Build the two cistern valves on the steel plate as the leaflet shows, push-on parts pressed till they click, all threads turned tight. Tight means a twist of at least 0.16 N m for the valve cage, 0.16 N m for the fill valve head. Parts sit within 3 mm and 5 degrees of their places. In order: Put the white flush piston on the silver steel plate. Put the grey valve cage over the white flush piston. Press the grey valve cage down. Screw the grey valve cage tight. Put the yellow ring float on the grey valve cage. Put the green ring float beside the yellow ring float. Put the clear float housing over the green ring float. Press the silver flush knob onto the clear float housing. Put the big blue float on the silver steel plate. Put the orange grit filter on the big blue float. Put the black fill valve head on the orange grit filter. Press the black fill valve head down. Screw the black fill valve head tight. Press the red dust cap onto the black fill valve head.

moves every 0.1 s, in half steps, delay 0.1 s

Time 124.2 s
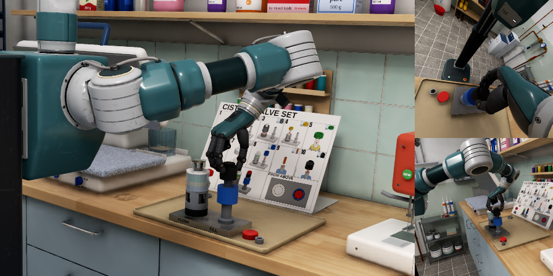C510 R514577585500600500412500452036t514520624i524570625m506571625r490542556l478542551e538508522

R497498500500484500500t500499500i500502500m500502500
R497500500500464500500t500499500i500503500m500503500e487496529
R497500500501432499500t500496500i500506500m500505500r500500501l500500501
R497498500501402499500t500494500i500508501m500507500r500500503l500498503
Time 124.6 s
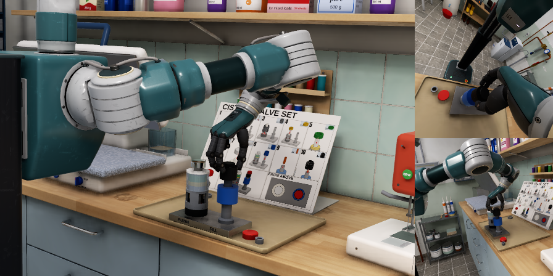C510 R514577584500600500419500441041t514517625i524572625m506574626r490542556l478542551e537508525

R496500501499388499500t501496500m500505500r500499503l501497504
R497500503499386499500t501499500i500503500r500498507l500499504e469482543
R499500501500386497500l500500503e467460532
R499498499500386497500i500501500r500500504l500500503
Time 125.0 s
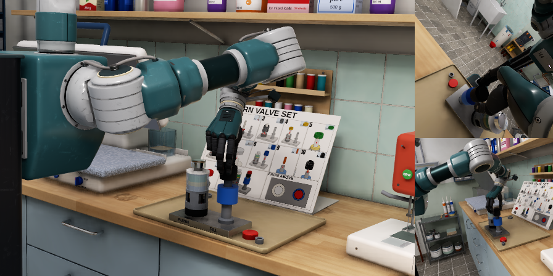C510 R514577585499600501494501400052t514513625i524579626m506580626r490540562l478540556e530503536

R497498500500386497500r500500502
R499498501500386497500r500500502e497476489
R499498501500386497500l501500501
R496498501499386499500
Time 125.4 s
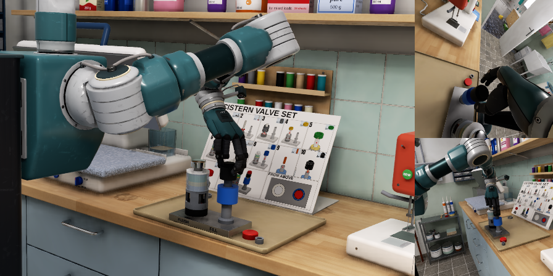C510 R514577585499600501563501422052t514513625i524581626m506580626r490540565l478540558e528499535

R494500500499386499500
R494500500500386497500l500499501
R494498500500388497500
R496498501499388499500
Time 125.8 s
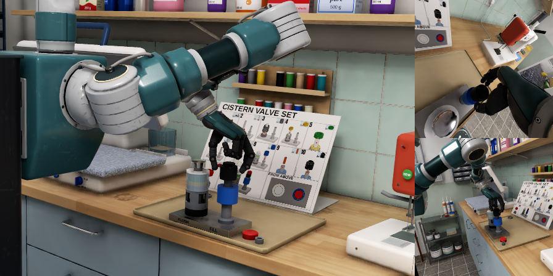C510 R514577585500600500600500507052t514513625i524581626m506580626r490540566l478539559e535495520

R497500500500386500500
R496500498500388500500e535522381
R496500498501394499500
R497500500501402499500
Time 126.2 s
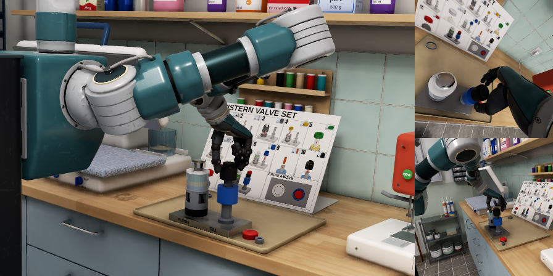C510 R513577585500600499562500579052t514513625i524581626m506580626r490540566l478539560e541500498

R497500500500410500500
R497498500500420503500
R499498501501440501500
R501498501501470501500
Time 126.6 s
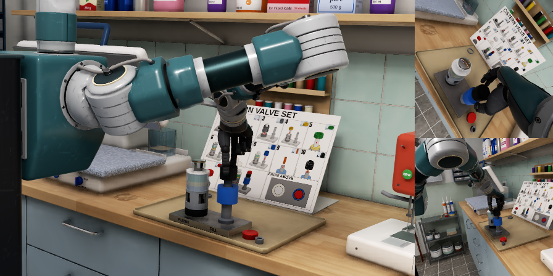C510 R513577585500600500503500600052t514513625i524581626m506580626r490540566l478539560e542503488

hold
hold
hold
R497500500500504500500t501505500i500495500m500495500e503510497
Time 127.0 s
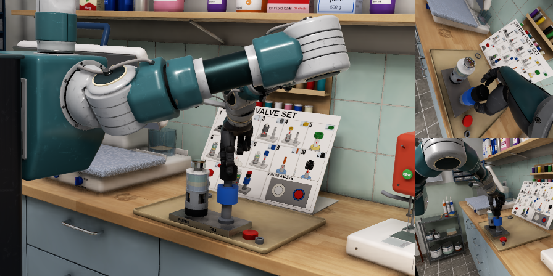C510 R513577585500600500495500600052t514513625i524581626m506580626r490540566l478539560e543503487

R497500500500508500500e504516496
R497498500500510500500t500505500i500495500m500495500e504516496
R496498498500508500500t500505500i500494500m500495500e503510497
R496498501501508499500i500494500m500495500e503508497
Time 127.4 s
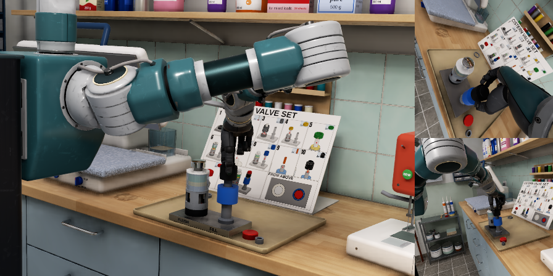C510 R514577585500600500500500600043t515518625i524576626m506575626r490540566l478539560e543505487

R497500500500510500500t500505500i500494500m500499500e501502499
R497500500500522500500t500503499i500498499m500498499e501502504
R496500498500540500500t501509498i499496498m500496498r500500498l501501499
R496500498500568500500t502514497i499493498m500493498r500500497l501501497e506522533
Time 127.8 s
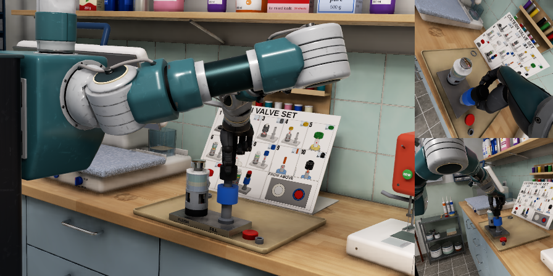C510 R513577585500600500514500599037t514520625i524572626m506573625r490540566l478539560e543506489

R497500500500592500500t502511498i499494499
R499500501501606501500t502511498i499492499r500500497l501500497
R497498500500610500500t501512498m500492498r500500497
R497500500500612500500t501515497i498491498l500500498
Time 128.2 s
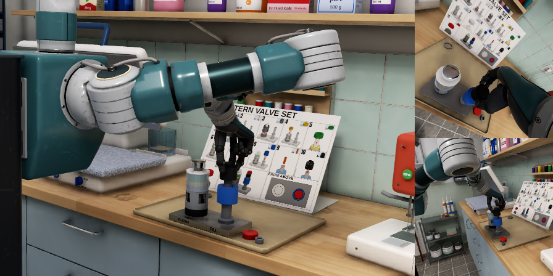C510 R514577585499600500565500576035t515522624i525571625m506573625r490540563l479540556e544507500

R499500499500612500500r500500497l500500498e469492607
R499500499500612500500l500500498e462484597
R499500499499612501500r500501497l500501498e454468588
R497500497499612501500e450460575
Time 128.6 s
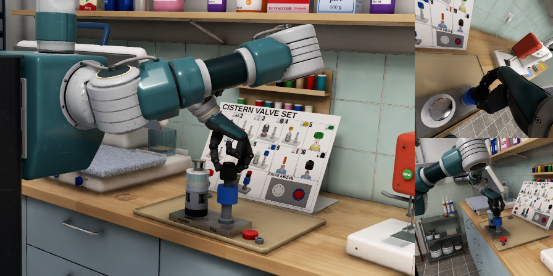C510 R514577585500600501600500493035t515522624i524571625m507572625r490540559l479540553e535503526

R499500496499612501500e455468560
R499500496500610500500r500501498l500501498e465486547
R499500496500610500500
R496500496500612503500e497522520
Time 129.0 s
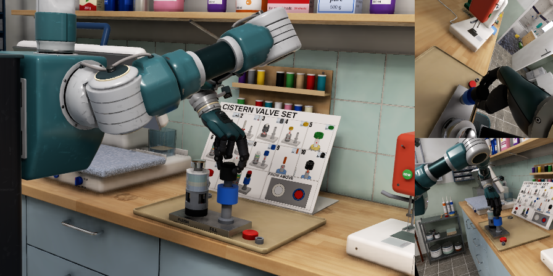C510 R514577585500600501570500428035t515521624i524570625m507571625r490541557l478541552e528498535

R496500496500612503500i499493498r500502499
R496502496501610501500
R496502496501610501500
R496502496501610501500
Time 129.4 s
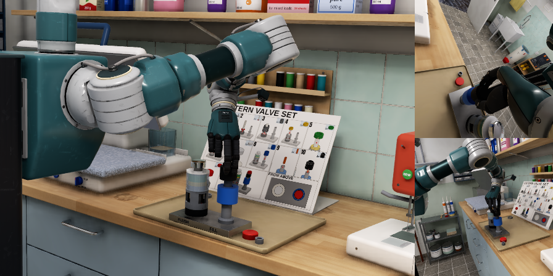C510 R514577585501600500485500401035t515521624i524570625m506571625r490543555l478542551e530504535

R496502496501610501500
R496502496501600501500
R496502496501582501500
R497500497501550501500
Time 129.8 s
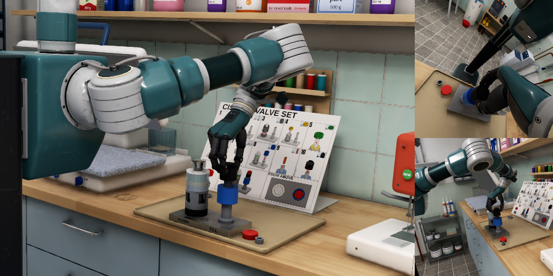C510 R514577585500600500425500433035t514520624i524569625m506571625r490543555l478542551e535506528

Rt504517497i499495500m500495499
hold
hold
Rt504514497i499495499
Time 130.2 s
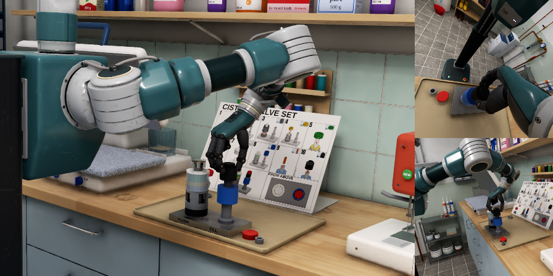C510 R514577585500600500412500452035t514521624i524570625m506571625r490543555l478542551e537506523

R496500496t501505499i500498499m500498499
R496498496t499499500i500501500m500501500
R497498497501498499500t500499500
R497498497501484499500t500499500i500502500m500502500
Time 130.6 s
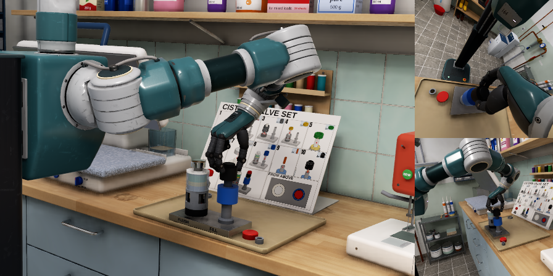C510 R514577585500600500412499452038t513518625i524570625m506572625r490543555l478542551e537506523

R497498500501464499500t500499500i500503500m500503500
R496500501501432499500t501496500i500507500m500505500r500499501l500500501
R496500501500402500500t501494500i500508500m500506500r500498504l500499503e470496556
R497500500499388499500t501496500m500505500l501497504
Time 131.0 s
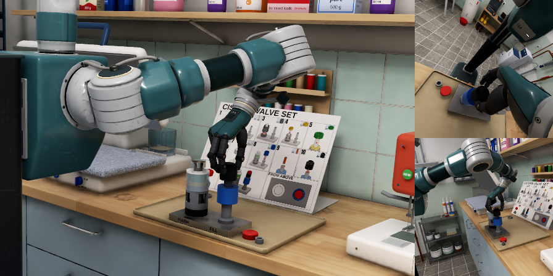C510 R514577584500600501436501423046t514515625i524576625m506577625r490543556l478541551e535506528

R499498501500384497500t501499500r500498506l500499504
R497500500500384497500r500500504l500500502
R497500500499386499500r500500503l500500502e481478515
R499498501499386499500r500500502e476452507
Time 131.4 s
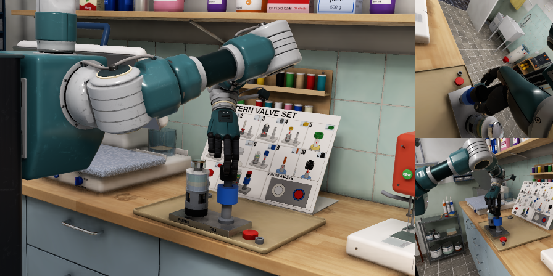C510 R514577585499600501515501401052t515513625i524580625m506580625r490541562l478540555e530504536

R497498503500386497500r500500502l501500502
R496498501500386497500r500500502e499464476
R497500500499386499500r500500502l500500502
R497498500499386499500l500500502e527492447
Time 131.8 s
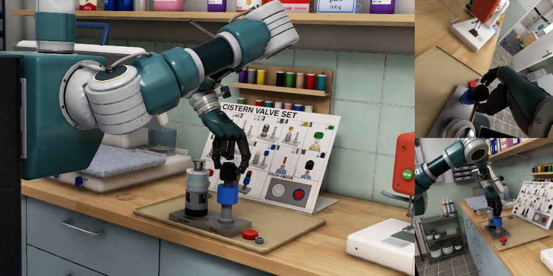C510 R514577585500600500589501455052t515513625i524580625m506580625r490541565l479540558e528494532

R494498500500386497500
R494500500501386499500
R494500500500388500500
R496500498500388500500e536512393
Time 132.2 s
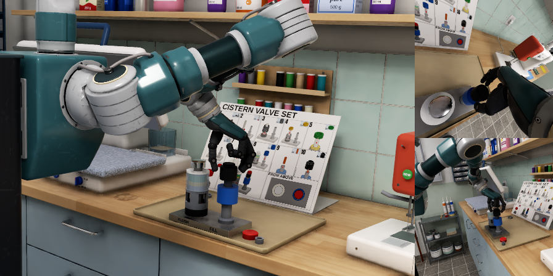C510 R514577585499600500593501537052t515513625i524580625m506580625r490541566l479540559e536495515

R497498500501388499500
R496498498501394499500
R496500498500400500500
R497500500500412500500
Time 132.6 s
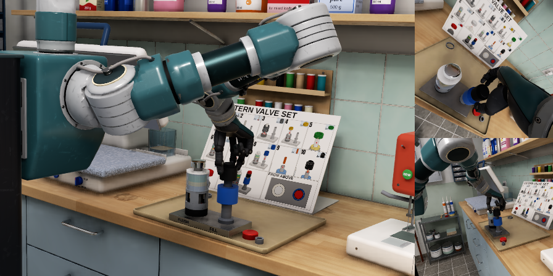C510 R513577585500600500546500589052t515513625i524580625m506580625r490541566l479540559e541498498

R499500501500422500500
R499498501501440501500
R499498501501468501500
R500500500
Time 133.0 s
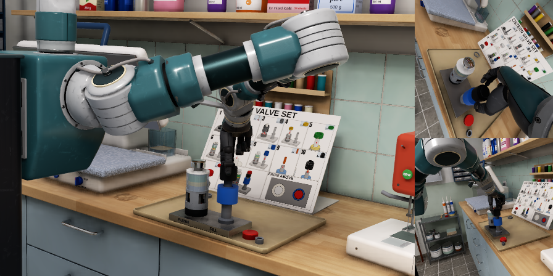C510 R513577585500600500497500600052t515513625i524580625m506580625r490541566l479540559e542500488

hold
hold
R496500498500504500500t500505500i500495500m500496500
R496498498500508500500m500495500e504514496
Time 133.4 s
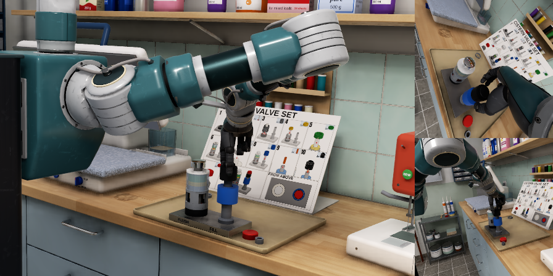C510 R513577585500600500496500600052t515513625i524580625m506580625r490541566l479540559e542501488

R497498500500508500500t500505500i500495500m500495500e506518494
R497500500500508500500t500505500i500495500m500495500e504516496
R497500500500508500500t500504500i500495500m500495500e504516496
R497500500500512500500t500504500i500495500m500495500e506518497
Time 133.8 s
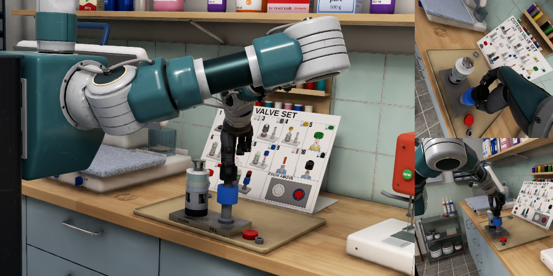C510 R513577585500600500502500600038t515520625i524573625m506574625r490541566l479540559e543504487

R497498500501524499500t500505499i499498499m500498499
R496500498500540500500t501516496i499493498m500493497r500500498l500500498e505514509
R496500498500566500500t503527492i498488497m499488496r500500497e509530527
R497500500500590500500t503529491i498485496m499485495l501500497
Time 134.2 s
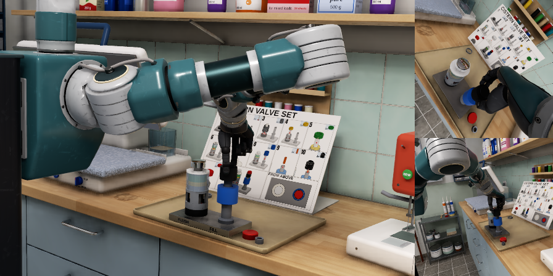C510 R513577585500600500525500597035t515522624i524572625m507573625r490541565l478540558e544506489

R499500501500606500500i498484496m499484495r500500497
R499498501500610500500r500500497l501501498
R500498500500610500500t502528491l500500498
R500500497500610500500r499500497l500500498
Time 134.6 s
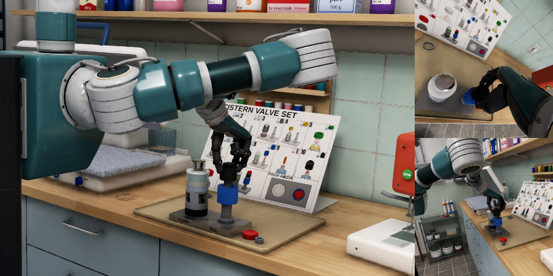C510 R513578585499600500585500553034t515523624i524571625m506572625r491541561l479540555e543507506

R500500497500612500500e465484594
R499500496500610500500r500501497l500501498e454464585
R499500496499598499500e455458568
R499500496499584501500e459462550
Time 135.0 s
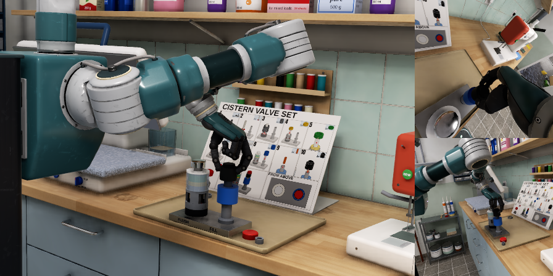C510 R514578586500600501597500475034t516522624i525570625m506572625r490541558l478541553e535503526

R499500496500572500500r500501498l500501498
R497500494500566500500
R497500494499564501500e490508521
R496500496500560503500
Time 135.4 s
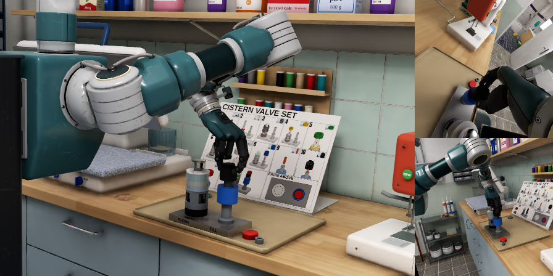C510 R514578586500600501571500429034t514522624i525569625m506572625r490542556l478542551e529499534

R494500494501546501500
R494500494501532501500t508530490i497488497r499501500
R494500494500524500500
R494500497500522500500
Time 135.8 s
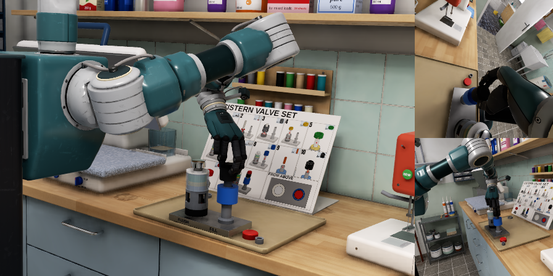C510 R514578585500600501546500411033t510522624i525569625m506571625r490543556l478542551e528501537

R496500496500520503500t510530491e498502504
R496498498500496500500e500504503
Rt513530491i497488497e501506501
hold
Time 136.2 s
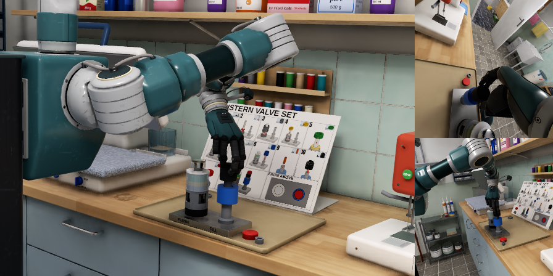C510 R514578585501600500542499409033t510522624i525569625m506571625r490543556l478542551e528501537

hold
Rt512531490
Rt510524494i497490498m500490497
Rt503508499i499497499m500496499
R496496498t500499500i500501500m500501500
R496496498t500499500i500501500
R497490500t500499500i500502500m500502500
R499466499t500499500i500502500m500503500e489468494
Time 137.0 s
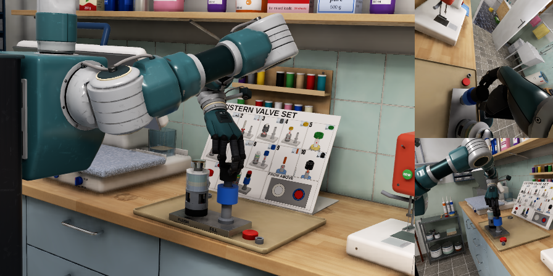C510 R514577585501600500542499409037t511519624i525571625m506573625r490543556l478542551e528501537

R502444496501496501500t501495500i500505500m500506500r500499501l500499501e486448486
R516440479501470501500t502491500i499510500m500510500r500499502e502452459
R533454460499440501500t503493500m500507500r500498506l501498505e521466433
R541478450500420500500m500503500r500499504l501499504e532480417
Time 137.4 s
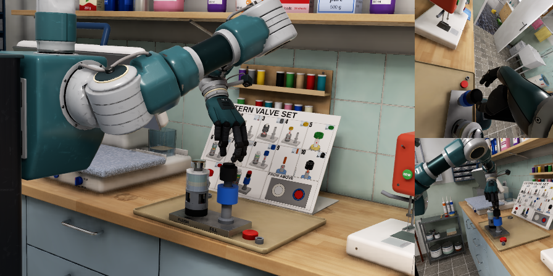C510 R516568584500600501550501414049t512514624i525577625m506579625r490542557l478541551e527492533

R538498453499412499500t502500500l501498504e536492413
R531518463499410499500r500498503l501499503e536508416
R520534472499410499500r500498503e540530415
R513546482500410497500r500499503l500500502e537540417
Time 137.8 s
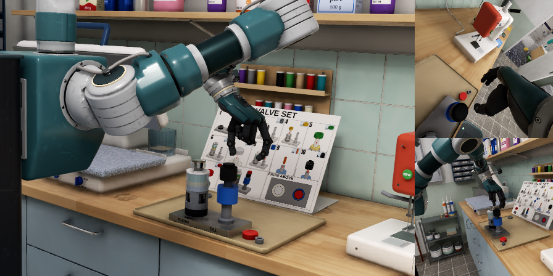C510 R524567574499600500591501460056t514511624i524582625m506582625r490540562l479539557e534490514

R507554487501412499500e532542420
R500566494500412500500r500501501l500500501e534566420
R497578497500416500500r500501501l500501501e533590424
R497596500501444499500r500501501e526592455
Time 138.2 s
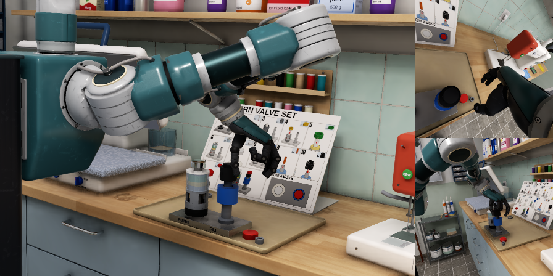C510 R527578571499600500597501525056t515511624i524582625m506582625r490539565l478538559e542500497

R499608501501476499500e519586493
R497600503
R497578500
R496542498
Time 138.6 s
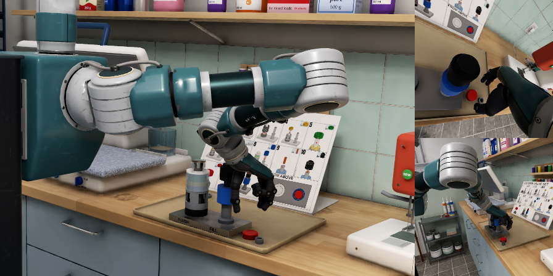C510 R527599571500600500587501549056t515511624i524582625m506582625r490540566l478539559e546517494

R497514497
hold
hold
R501514504t500503500i500497500m500497500
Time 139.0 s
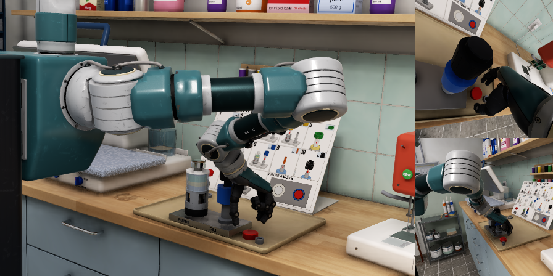C510 R527605571499600500587500549056t515511624i524582625m506582625r490540566l478539559e546520495

R507528507499500499500t501505500i499498500m500498500
R504538504t501514499i499493500m500494499r500500498l501500498
R500536500t500502500i500498500m500499500r500500501l501500500
R499522499t500497500i501500500r500500501
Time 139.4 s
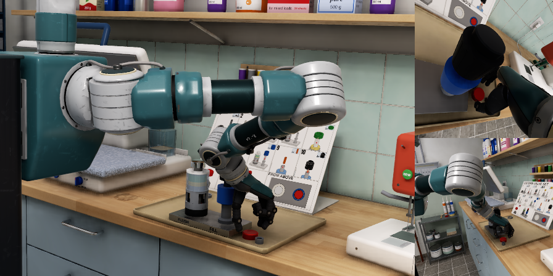C510 R528610572500600500587500549046t515518624i523579625m506579625r490540565l479539559e546523498

R497506500i500502500
Rt500497500
hold
Rt500503500i500497500m500498500
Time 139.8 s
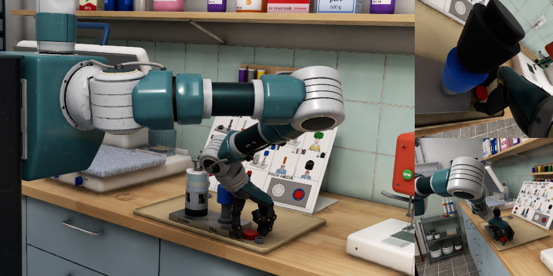C510 R528613572500600500587500549049t515515624i523578625m506579625r490540566l479539559e546525498

Rt500505500i500495500m500495500
Rt500505500i500495500
Rt500504500i500495500m500495500
Rt500504500i500495500m500495500
Rt500504500i500495500m500495500
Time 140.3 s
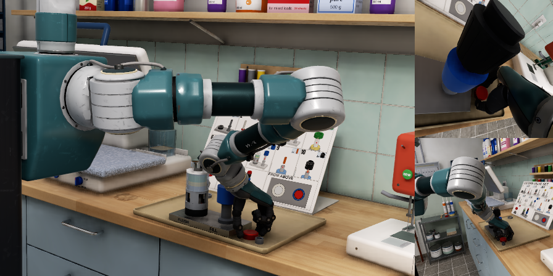C510 R528613572500600500587500549038t515520624i523573625m506574625r490540566l479539559e546525498

Rt500504500i500495500m500495500
Rt500502500i500499500m500499500
Rt500509498i500496499m500497499r500500498l500500499
Rt501516496i499494498m500494497r500500497l500500497
R497494500t501517496i499492498m500493497r500500497
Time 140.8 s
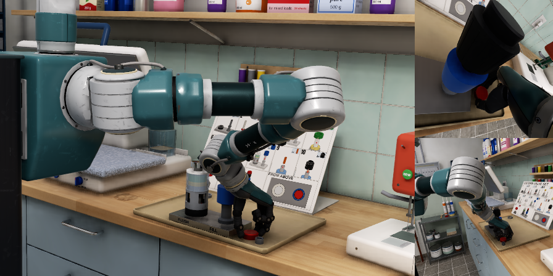C510 R528613572500600500587500549033t515522624i524569626m506570625r490540566l479539559e546525498

R497472500500498500500t501517496i499491498m500491497r500500497l501500497
R497444500501494499500r500500497
R496416498501490499500r500500497l501501498e497456465
R496396498500488500500r500500497l500500498
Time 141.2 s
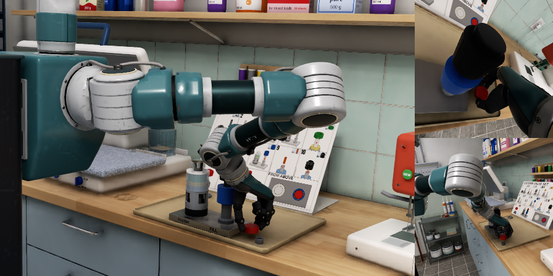C510 R528605572500600500586500551031t515523624i524568625m506570625r490540561l479540555e546519494

R497382500499484501500
R496376501499480501500t502517496r500501497l500500498
R490374504500478500500
R480382514500480500500e485454476
